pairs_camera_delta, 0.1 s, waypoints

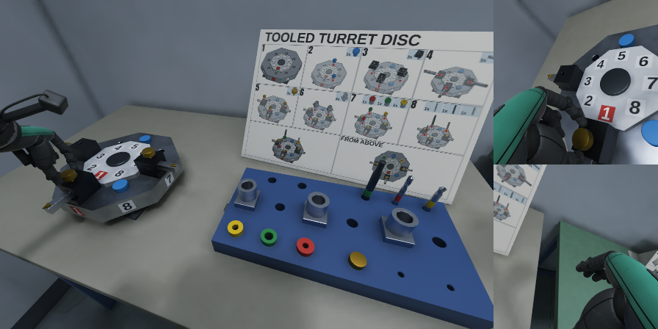R 476 -12 101, 4 76 65, 67 -50 55, 96, tips 15 -12 123, 21 106 124, 4 106 125, -13 107 122, -28 104 102. L -390 17 446, 4 76 65, 45 56 -69, 13, tips 4 -27 124, 27 -65 125, 7 -45 69, -10 -42 63, -22 -41 56. Base. Head 17 32. Camera 384, -5 -76 -65

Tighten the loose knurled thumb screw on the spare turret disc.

R: position x=+0 y=+0 z=-1 rotation rx=-0.1 ry=+0.0 rz=-0.1 | L: position x=+0 y=+0 z=+0 rotation rx=+0.0 ry=+0.3 rz=+0.3 grip=+5 thumb thumb_x=+14 thumb_y=+3 thumb_z=+0 index index_x=-12 index_y=-2 index_z=+0 middle middle_x=+0 middle_y=+0 middle_z=-2 ring ring_x=+0 ring_y=+0 ring_z=+0 little little_x=+1 little_y=+0 little_z=-1 | base forward=+0 left=+0 turn_left=+0.0 | head pan=-0.9 tilt=+0.1
